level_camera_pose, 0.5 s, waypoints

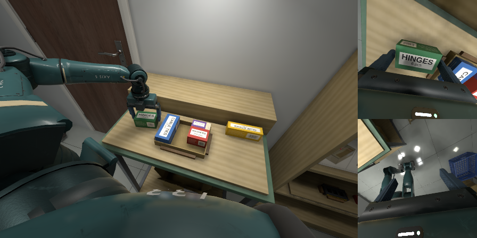R 393 240 -28, 0 100 0, 83 0 -56, 110. L -149 449 452, 0 100 -1, 99 0 -13, 109. Base. Head 34 46. Camera 511, 0 71 70, 100 0 0
R598560243500600500583500444110 L463612363500600499599500487109 B500500500 E500500

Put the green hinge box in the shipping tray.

L463612363500600499599500487087 E499500
